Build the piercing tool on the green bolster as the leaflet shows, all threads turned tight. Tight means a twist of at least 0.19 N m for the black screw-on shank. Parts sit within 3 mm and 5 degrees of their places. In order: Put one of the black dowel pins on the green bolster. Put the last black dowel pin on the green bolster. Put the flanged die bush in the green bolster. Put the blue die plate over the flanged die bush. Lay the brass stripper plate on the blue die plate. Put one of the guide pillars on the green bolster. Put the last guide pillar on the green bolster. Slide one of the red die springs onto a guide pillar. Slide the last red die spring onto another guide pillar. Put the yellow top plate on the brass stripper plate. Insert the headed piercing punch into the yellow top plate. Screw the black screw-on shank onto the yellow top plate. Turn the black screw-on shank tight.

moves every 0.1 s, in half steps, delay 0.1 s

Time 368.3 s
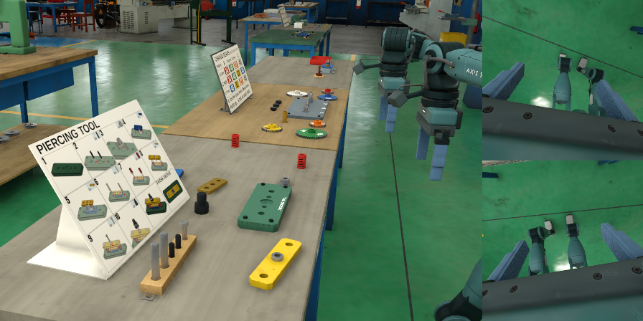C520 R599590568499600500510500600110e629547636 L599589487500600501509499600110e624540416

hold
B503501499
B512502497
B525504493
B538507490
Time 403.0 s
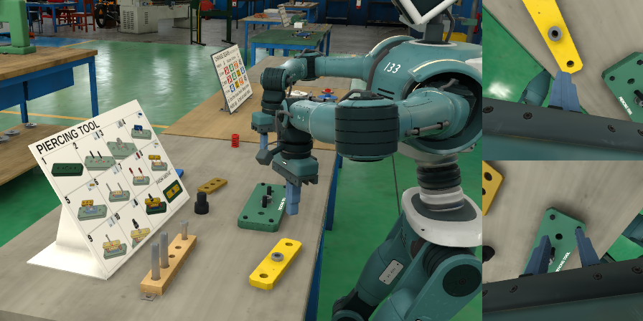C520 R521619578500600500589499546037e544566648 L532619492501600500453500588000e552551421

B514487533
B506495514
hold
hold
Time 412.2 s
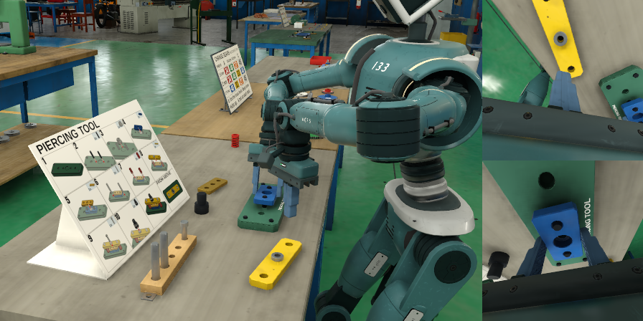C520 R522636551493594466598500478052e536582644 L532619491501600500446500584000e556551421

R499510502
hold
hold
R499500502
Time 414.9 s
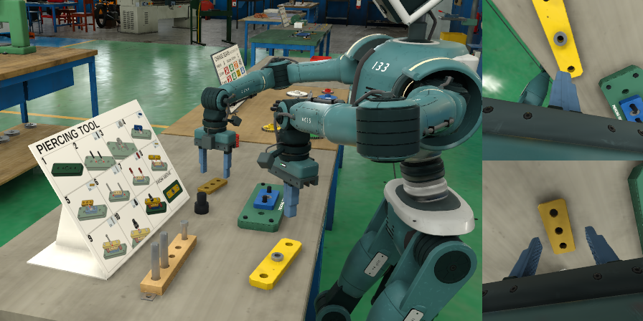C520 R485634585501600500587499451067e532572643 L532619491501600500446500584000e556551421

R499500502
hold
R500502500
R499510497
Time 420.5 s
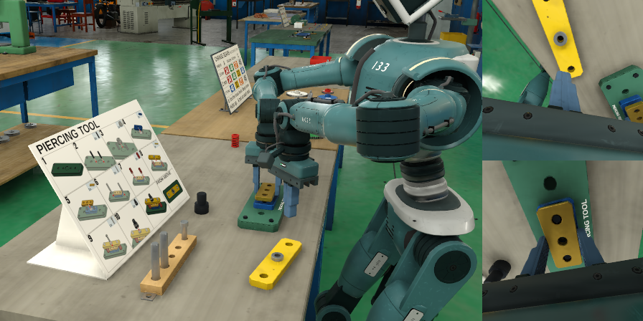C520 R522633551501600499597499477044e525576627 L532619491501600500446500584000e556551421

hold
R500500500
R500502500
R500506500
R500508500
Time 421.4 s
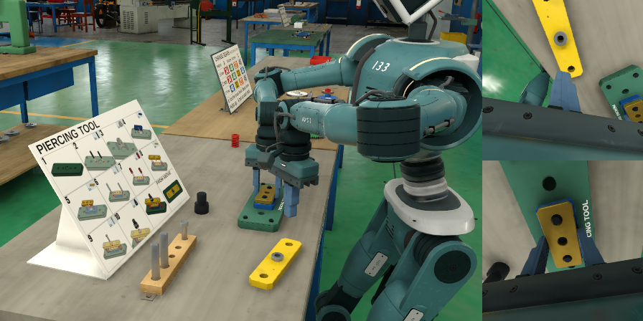C520 R522635551500600499597500477044e525576627 L532619491501600500446500584000e556551421

R500502500 L487500494
R500500500500500500512 L473498488500500500510
L446496474500500500508
L422494463500500500509
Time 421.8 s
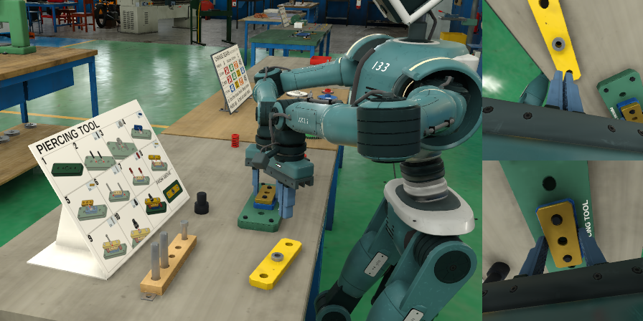C520 R522635551500600499597500477056e525576627 L524618487501600500446500584007e556551421

L406494456
R500498500 L400494453500500500506
R499486502 L397494451e477496516
R499472508 L397494451499502502506e470490524
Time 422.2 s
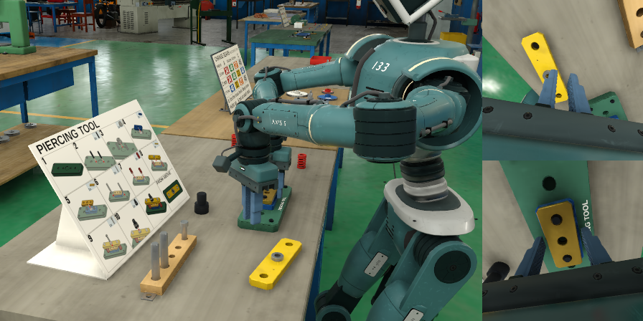C520 R522633551500600499597500477056e525576627 L503617477501600501446500584022e554551423

R496462529 L397492451
R492462551 L397494451499500502505
R484474579 L396494453
R483490597 L398496454498500499505
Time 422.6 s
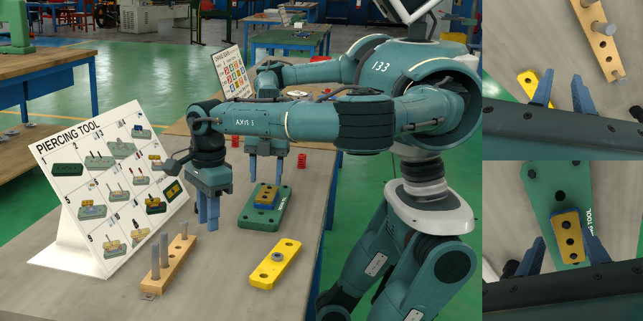C520 R520627561500600499597500477056e528571636 L484615469501600501447500585029e546551429

R482498608 L403500457
R482500608 L416504462
R483502606 L442508472
R482502608 L466508483
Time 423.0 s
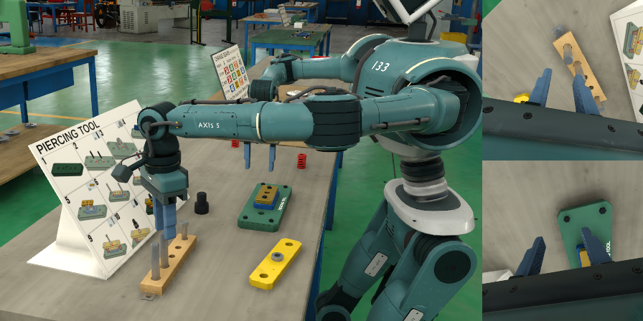C520 R517627583500600499597500477056e542569655 L467616461501600500447500585034e537554438

R482500608 L485506493
R479500609e571478556 L495502498499500502500
R480502607
R480500607
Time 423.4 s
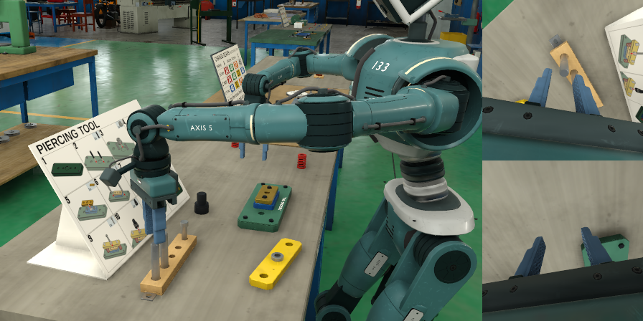C520 R512627609500600499597500477056e557565667 L465616460500600500447500585034e536554440

R482500608500498500500
R482500608500498500497
R482502608
R480502607502500501500
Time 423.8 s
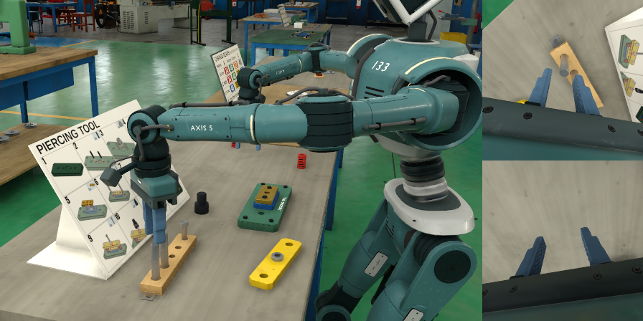C520 R509627628500600499597499478053e569563673 L465616460500600500447500585034e536554440

R479502609
R482500608
R482500608
R482500608
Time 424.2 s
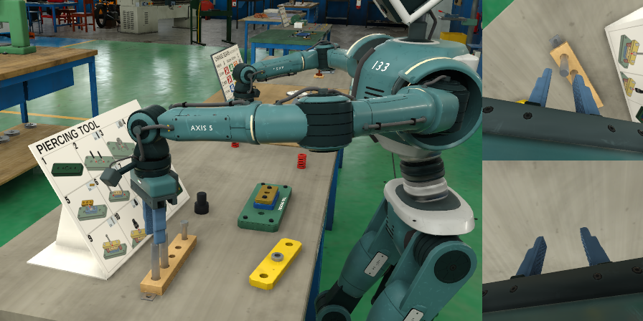C520 R505627651500600499597500477053e575562675 L465616460500600500447500585034e536554440

R480502607
R481502606
R482502599
R485504587
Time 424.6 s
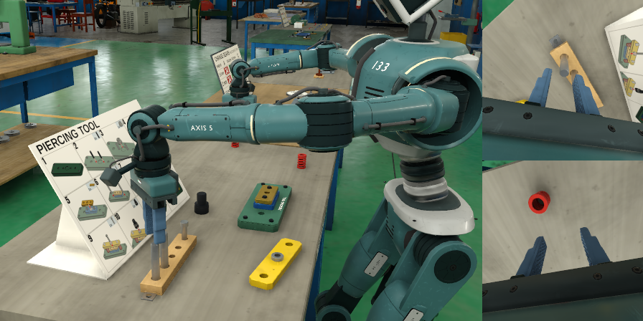C520 R501628673500600499597500477053e575562675 L465616460500600500447500585034e536554440

R490508561
R493508534
R496504514
hold
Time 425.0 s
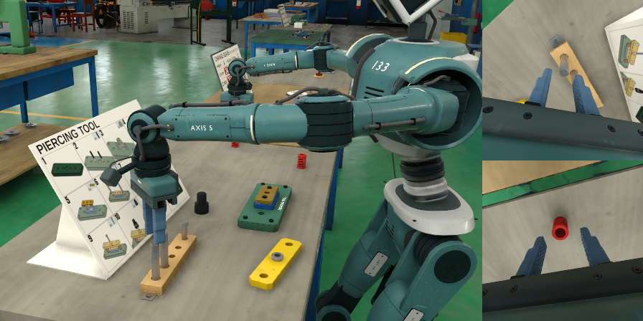C520 R500629682500600499597500478053e573563674 L465616460500600500447500585034e536554440

hold
hold
L498514504
L496530505500500500495
L497548503e497518507
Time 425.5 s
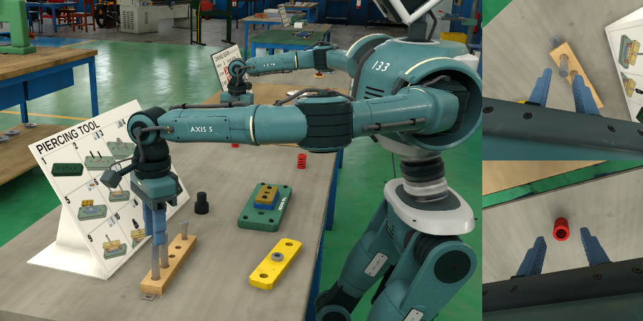C520 R500629682500600500597500478053e574563674 L464619461500600500447500585032e536556440

Re497490501 L497554501499500502494e495518502
R500500500 L501546498e499516502
L500528500
L500512500
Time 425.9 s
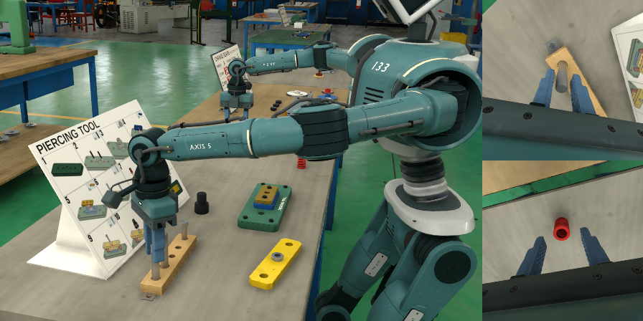C520 R499629682500600500597500477053e573561674 L464628461500600500447500585026e535559441

hold
hold
L500500500500500500474
hold
hold
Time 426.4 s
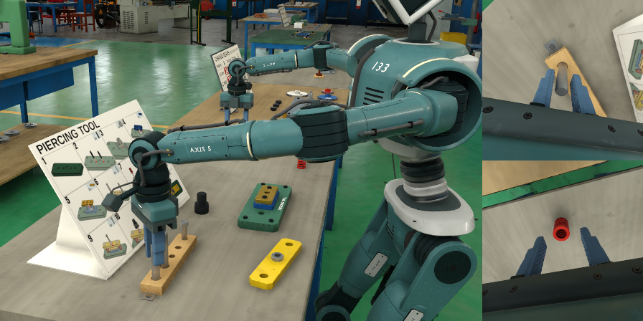C520 R500629682500600500597500477053e573561674 L464629461500600500447500585019e535559441

hold
hold
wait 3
L500492500
L500480500
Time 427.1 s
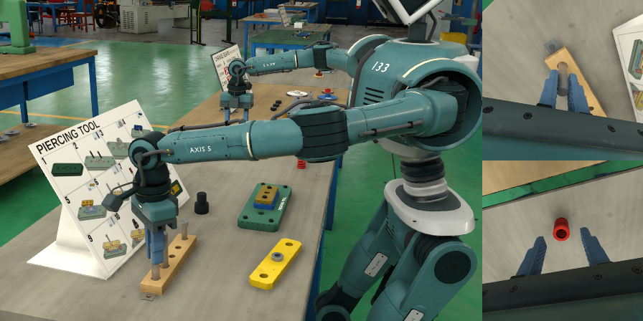C520 R499629682500600500597500477053e573561674 L464628461500600499447500585016e535559441

L500456500
L500436500
L502416505
L507406514503502499500e506452496
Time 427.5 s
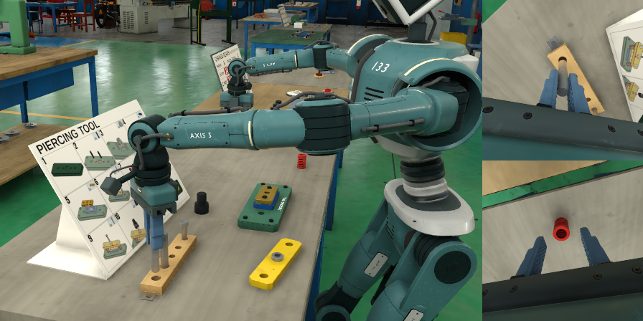C520 R499629682500600500597500478053e573561674 L464616461500600499447500585016e536554440

L515410531
L523428546500504500500
L536458567
L546480582500506500500
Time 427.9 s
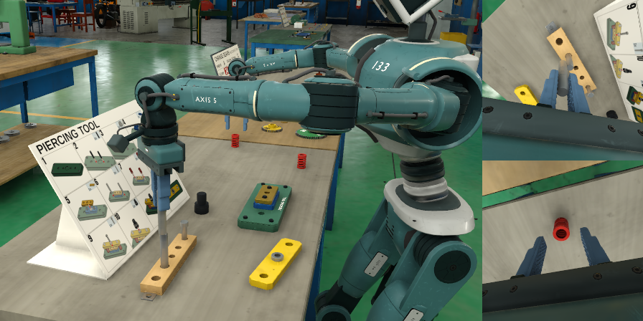C520 R499629682500600500597500477053e573561674 L469602470500600500449500586016e538546439

L553498592501506498500
L554506594501506498500
L553510596502506501500e492490514
L553512596502508501500
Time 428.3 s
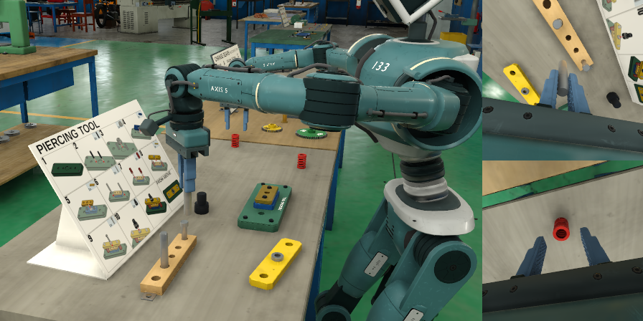C520 R499629682500600500597500478053e573561674 L481603489500600500453500588016e537545440

L553510596501508498500
L555510597501506498500
L555510597500506500500
L553510596502508501500e476494544
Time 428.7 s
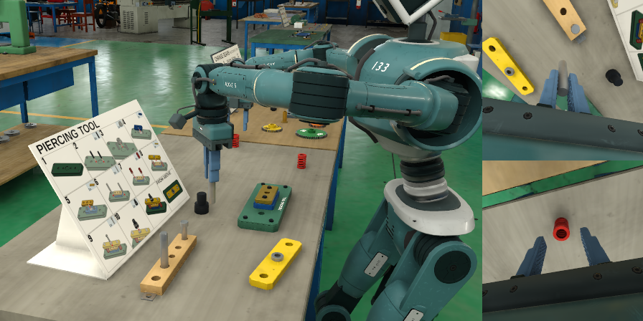C520 R499629682500600500597500478053e573561674 L492605509500600500457500590016e533544447

L553510596503508499500
L553510596503506499500
L555510597500506500500
L556512595500506500500
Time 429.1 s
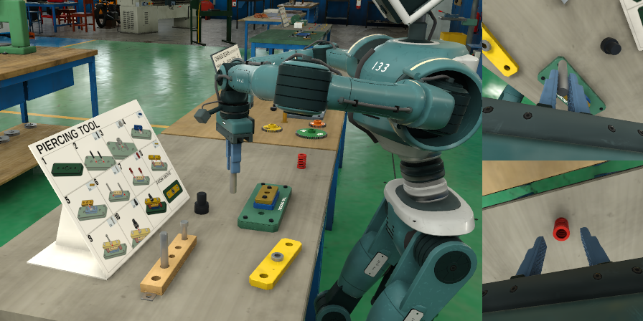C520 R499629682500600500597500478053e573561674 L504607529500600500461500592016e527544458

L556512595500506500500e477496575
L554510594503506499500e481496577
L555508597502508501500
L553510596502508501500
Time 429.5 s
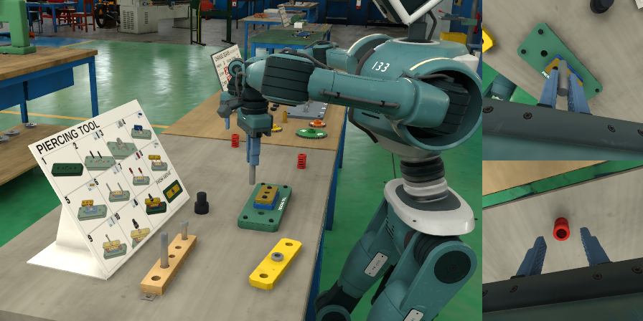C520 R499629682500600500597500477053e573561674 L515610548501600500466500594016e523544475

L552514594500506500500
L549520586501506498500
L540532568
R500500500 L528542545502504501500
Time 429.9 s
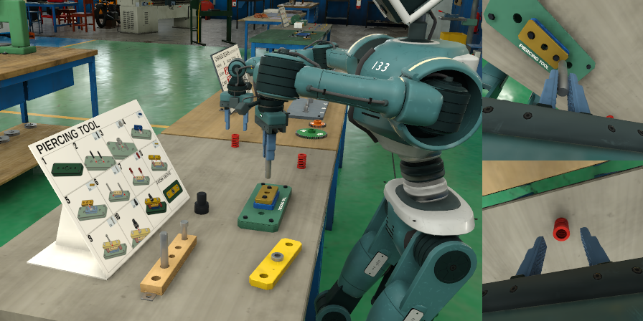C520 R500629682500600500597500477053e573561674 L525614566501600500470500595016e522547492

L514538522e501514527
L506528507
L499514502
hold
